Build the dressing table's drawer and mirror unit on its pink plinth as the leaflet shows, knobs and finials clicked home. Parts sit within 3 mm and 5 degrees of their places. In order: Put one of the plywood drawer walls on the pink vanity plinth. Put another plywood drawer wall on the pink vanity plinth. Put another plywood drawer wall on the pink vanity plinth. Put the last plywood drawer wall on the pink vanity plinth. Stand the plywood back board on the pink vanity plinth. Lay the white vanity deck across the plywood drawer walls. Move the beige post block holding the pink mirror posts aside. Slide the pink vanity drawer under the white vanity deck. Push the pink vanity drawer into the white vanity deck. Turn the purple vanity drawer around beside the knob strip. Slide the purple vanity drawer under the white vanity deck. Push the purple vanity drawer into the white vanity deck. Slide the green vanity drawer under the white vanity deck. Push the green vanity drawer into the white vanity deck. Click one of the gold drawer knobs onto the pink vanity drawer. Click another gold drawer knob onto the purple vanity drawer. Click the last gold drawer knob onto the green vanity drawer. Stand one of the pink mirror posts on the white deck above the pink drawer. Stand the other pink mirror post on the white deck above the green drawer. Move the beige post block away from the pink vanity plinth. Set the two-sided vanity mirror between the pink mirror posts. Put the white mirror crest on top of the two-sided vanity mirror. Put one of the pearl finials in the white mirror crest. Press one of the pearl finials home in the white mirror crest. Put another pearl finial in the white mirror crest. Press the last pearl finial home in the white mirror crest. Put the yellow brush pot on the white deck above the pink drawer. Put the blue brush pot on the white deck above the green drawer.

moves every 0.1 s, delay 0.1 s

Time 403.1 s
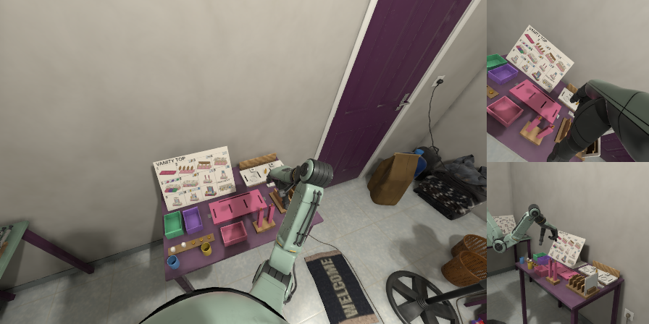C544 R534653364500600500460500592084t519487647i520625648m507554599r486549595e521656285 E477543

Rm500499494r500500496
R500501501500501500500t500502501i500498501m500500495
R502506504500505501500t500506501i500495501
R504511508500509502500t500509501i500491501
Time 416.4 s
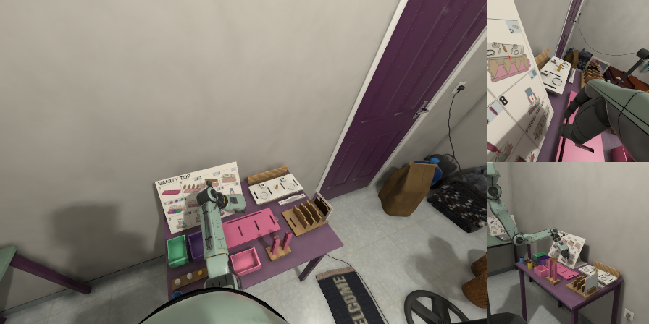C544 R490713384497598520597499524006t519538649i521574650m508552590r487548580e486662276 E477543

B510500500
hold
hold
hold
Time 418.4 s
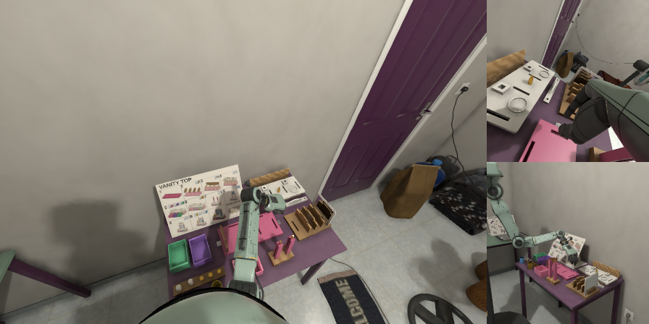C544 R541709378502599511597495525006t520538649i521574650m508552590r487548580e499664276 E477543

R553503494498500497500
R553503495498499497500
R552503495497499497500
R550502495497500497500
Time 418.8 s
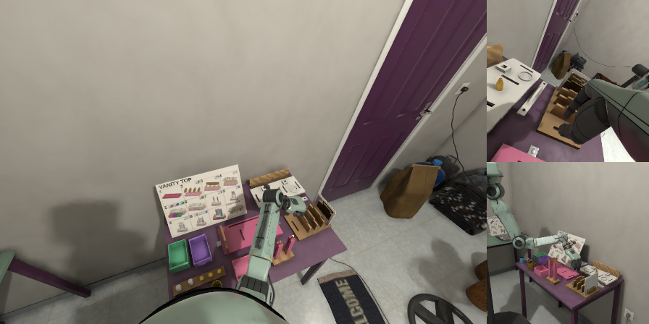C544 R564710376506600507596493527006t520538649i521574650m508552590r487548580e506663277 E477543

R540502496
R528501497499500498500
R514501498
hold
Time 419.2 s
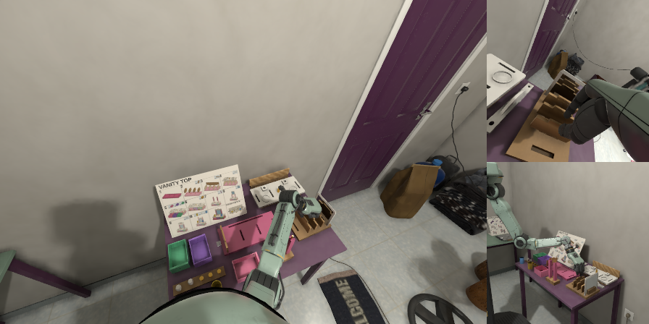C544 R580711374508600504596492527006t520538649i521574650m508552590r487548580e513660280 E477543

hold
hold
R499506500501500499500
R498513500
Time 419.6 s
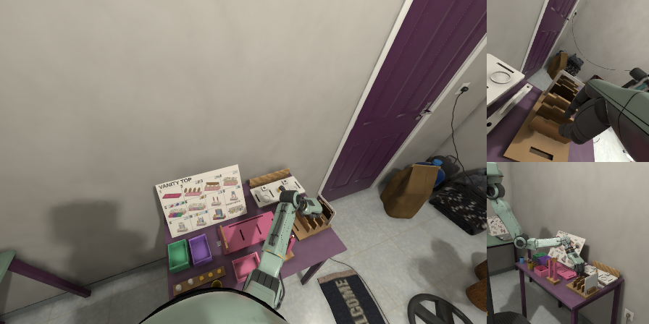C544 R581711374509600504596491527006t520538649i521574650m508552590r487548580e513660280 E477543

R498517500500500499500
R499515500t500503500i500499500
R499510500t500506499i500496500
R499504500t500506499
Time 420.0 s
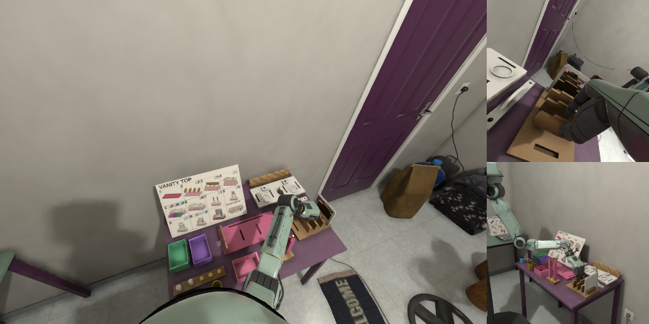C544 R580718374510599504596490527004t520540649i521573650m508552590r487548580e513660280 E477543

R500501500t500505500i501496500
Ri501496500
Rt500498500i500497500
Rt500502499i500497499m500500499r500500499
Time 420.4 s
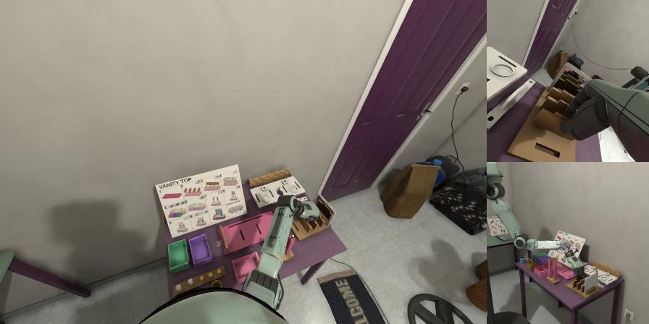C544 R580718374510599504596490527000t520544649i522569651m508552590r487548580e513660280 E477543

Rt501507497i501494497m500500497r500500497
Rt501511497i501492497m500499496r500500496
Rm500500496r500500496
Rm500500496r500500497
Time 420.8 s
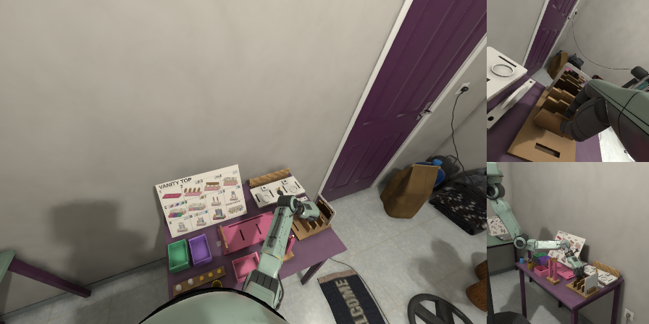C544 R580719374510599504596490527000t520545648i522568650m508552587r487548576e513661280 E477543

R500498500m500500496r500500497
R500491500m500500496r500500497
R499483500m500500496r500501497
R493476498m500500496r500501497
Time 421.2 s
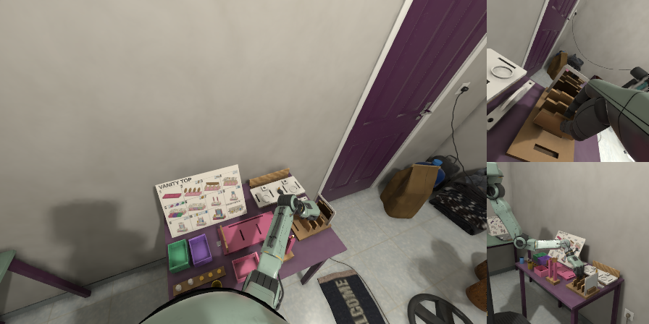C544 R580716374510599504596489527000t520546648i522568650m508552581r487549572e513661280 E477543

R484473496
R468483493m500501497r500501497
R453496491500501500500
R446503489499501501500
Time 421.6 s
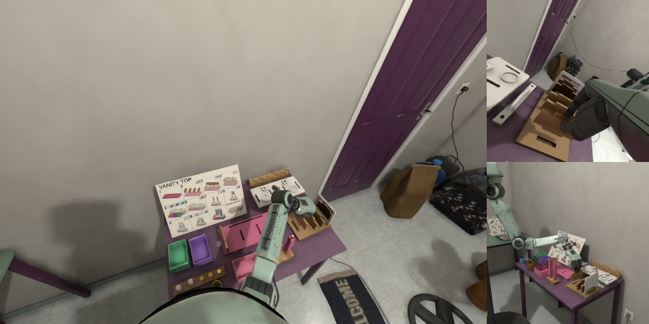C544 R569707372510599505596489527000t520546648i522568650m508553577r487550569e509662277 E477543

R445504488499501501500m500501499r500502499
R446505489
R446505489499501501500
R445504489
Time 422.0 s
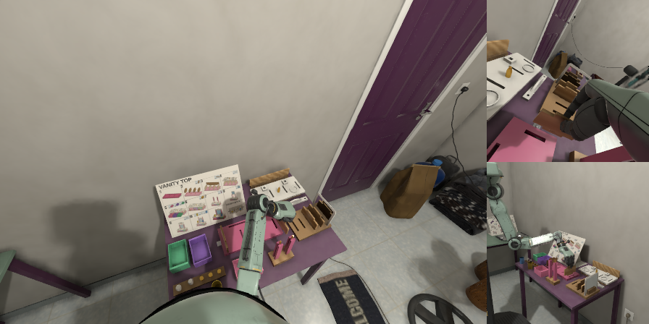C544 R546709367510599505596489526000t520546648i522568650m508554576r487552567e500666268 E477543

R445504489499501501500
R445505489
R446505489499501501500
R446505489499501502500
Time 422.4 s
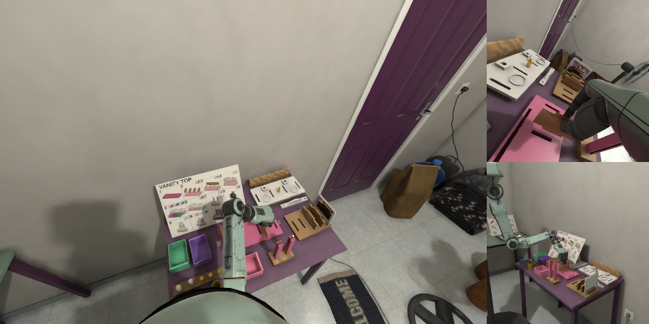C544 R521711362509599504596490524000t520546648i522568650m508554576r487552567e494668263 E477543

R449504489
R459503491
R470503494
R484502497
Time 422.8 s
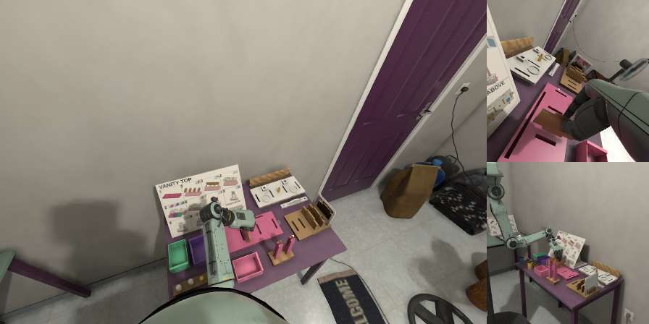C544 R502712357509600504597491523000t520546648i522568650m508554576r487552567e490668261 E477543

R495501499
hold
hold
R498501500500501499500
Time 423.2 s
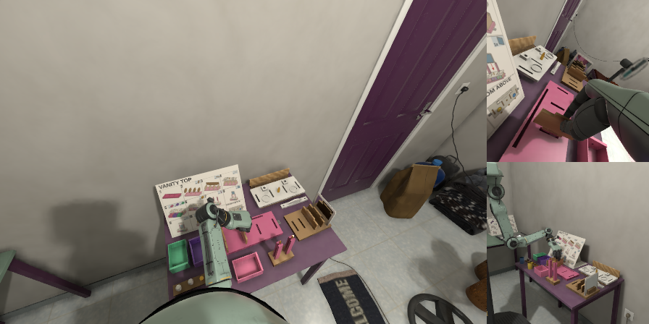C544 R499712357508600503597491524000t520546648i522568650m508554576r487552567e489668261 E477543

R497503500501501498500
R498505501
R500506500
R500505500
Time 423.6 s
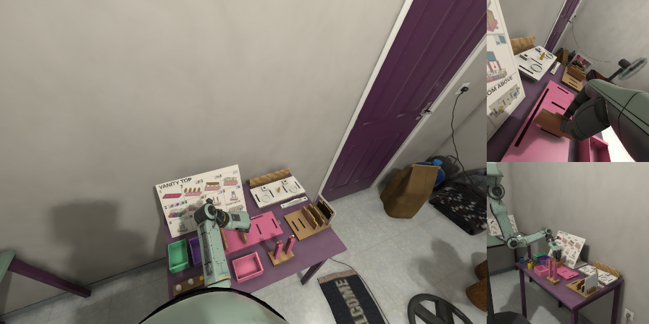C544 R498714357510599504597490523000t520546648i522568650m508554576r487552567e489668261 E477543

R500505500
R500508500
R500511499
R500508499
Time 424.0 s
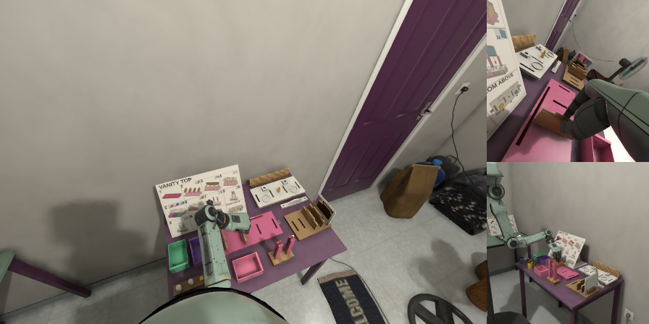C544 R498717357510599504597490523000t520546648i522568650m508554576r487552567e489668261 E477543

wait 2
Rt501504499i501496499
Rt499500500i500499500
Rt500499500i500501500
hold
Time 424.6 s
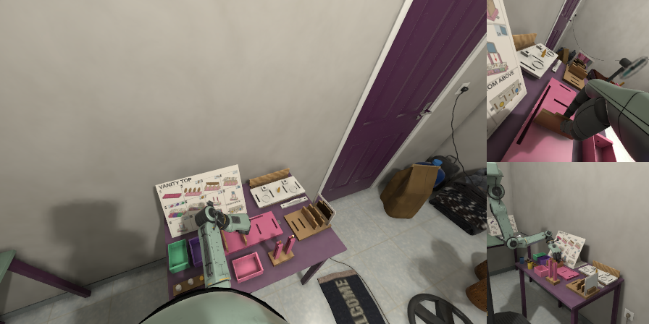C544 R498718357510599504597490523000t519545648i522569650m508554576r487552567e489668261 E477543

Rt501499500i500501500
Ri500501500
Rt500494500i499505500m500500501r500500501
Rt500493500i499506500m500501504r500498505
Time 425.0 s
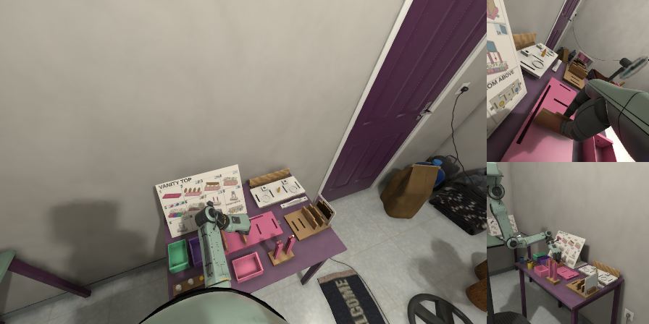C544 R498719357510599504597490523000t520543648i522570650m508554576r487552567e489668261 E477543

Rm500498508r500499506
Ri500502500m500499505r500499506
R500494500m499499507r500499506
R500483500m499500506r500498505
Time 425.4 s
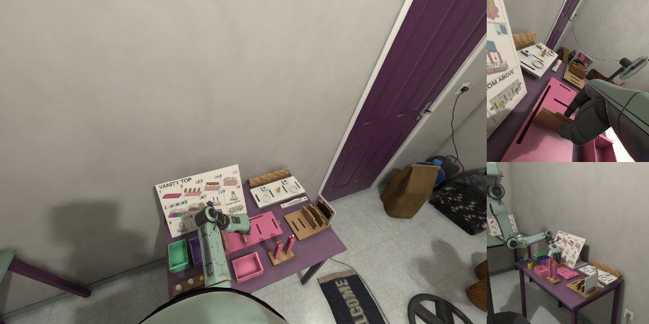C544 R498718357510599504597490523008t519537648i521576650m508553583r487550574e489668261 E477543

R506474502t500501500i500499500m500500506r500498504
R516470504t500505499i500495499m500500501r500499501
R530476507499500501500t500501500i500499500m500500501r500500501
R544488510499499501500t500501500i500499500
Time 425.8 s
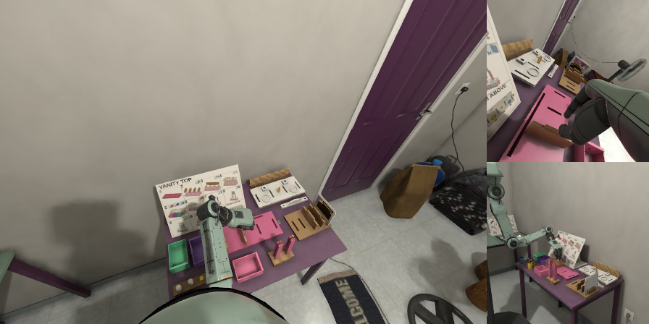C544 R503707358509599504597490523004t520539648i521573650m508553589r487548579e490668262 E477543

R552497512499499501500t500503499i500496499m500500499r500500499
R554500512500499501500t500499500i499500500m500500501r500500501
R555500512500499501500t500502499i500497499m500500499r500500499
R555500512500499501500t501505499i501495499m500500496r500500497
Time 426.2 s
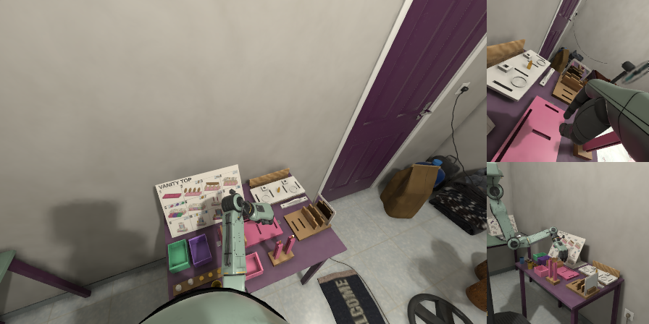C544 R526706363506600502597493524003t520540648i521572650m508552589r487548579e494667265 E477543

R554500512500499501500t501506499i501494498
R554500513500499501500i501496499m500500496r500500496
R554500513t499494502i499507502m500500503r500500503
R554500512500499500500m500500503
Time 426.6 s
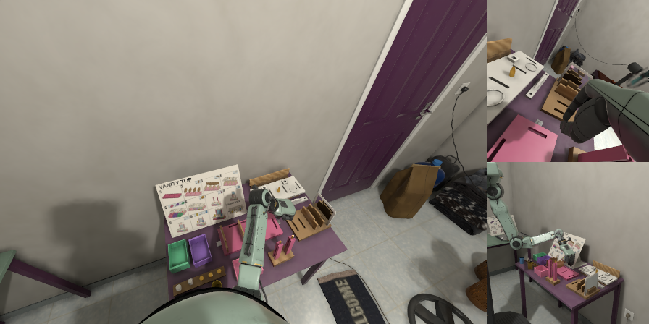C544 R550706368503600501597496526000t520545647i522566648m508553584r487549575e501665272 E477543

R554500512500499501500r500500504
R554500512500499501500m500500502
R554500513500499501500m500500502
R553500513
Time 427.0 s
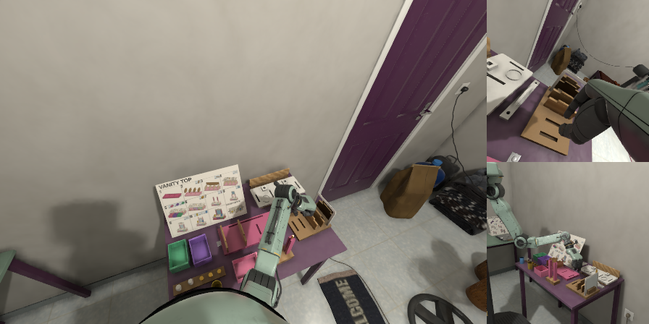C544 R574706374501600500596499527005t519539649i521574650m508553589r487548580e511660281 E477543

R543505510501499500500
R526514506
R512515503500500500500
R503508501
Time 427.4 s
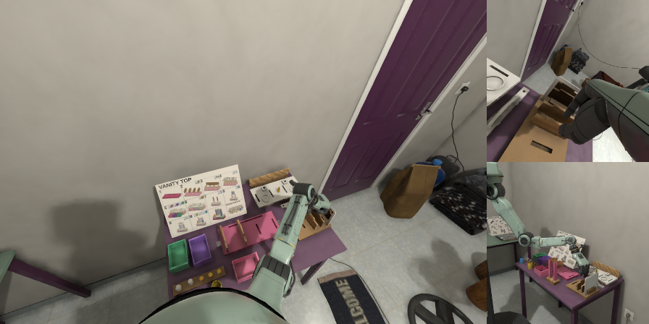C544 R589710377499600500596501528006t519539649i521574650m508553589r487548580e521654288 E477543

hold
R499500500
hold
R500504501
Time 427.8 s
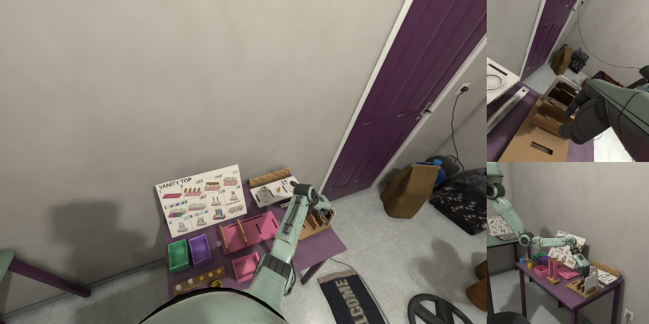C544 R590711377500600500596500528006t519539649i521574650m508553589r487548580e522654289 E477543

R499510502501501499500
R499514502
R499516500
R500512500t500504500i500496500
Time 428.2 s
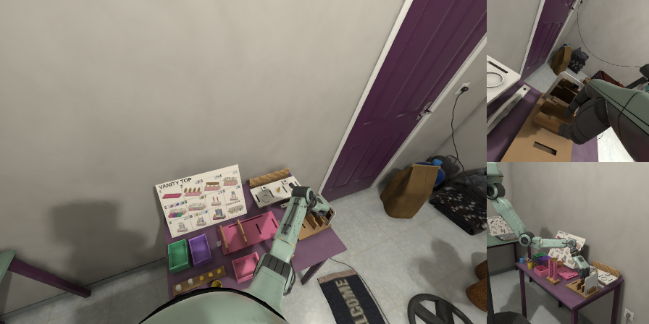C544 R590716378500600501596499527006t519539649i521574650m508553589r487548580e522654289 E477543

R500507500t500506500i500495500
Ri500494500
Rt500505500i501494500
Rt500505500i501494500
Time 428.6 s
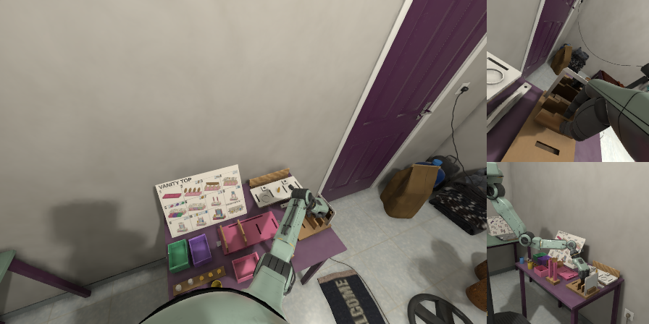C544 R590718378501600501596499527000t519544649i521569651m508553589r487548580e522654289 E477543

Rt501503499i501497499
Rt501507497i501493497m500500497r500500498
Rt501511496i501490496m500500496r500500496
Rm500500496
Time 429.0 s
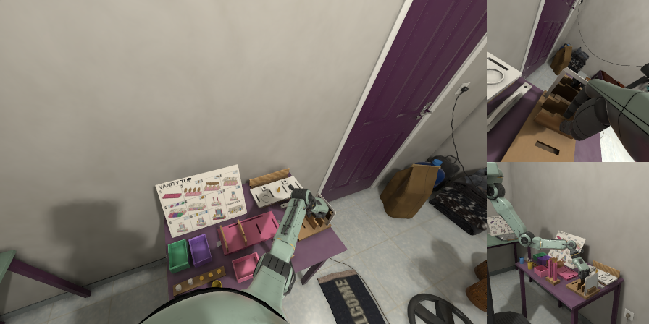C544 R590718378501600501596499527000t520545649i522567650m508553588r487548578e522654289 E477543

Ri502489497m500500496r500500496
Rm500500496r500500497
R500495500m500500496r500500497
R500487500m500500496r500501497
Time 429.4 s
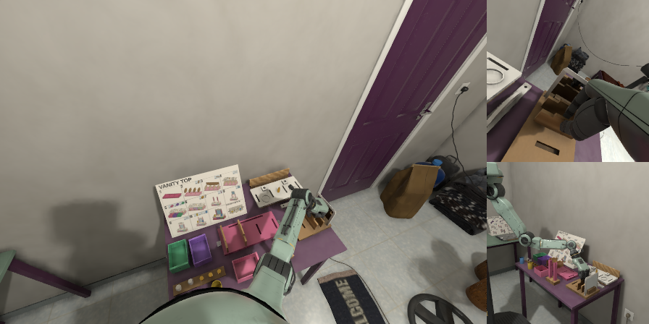C544 R590718378501600501596499527000t519545649i522567651m508553582r487549574e522654289 E477543

R496479499
R490473498m500500497r500501497
R476478495m500501497r500501497
R459491492500501499500
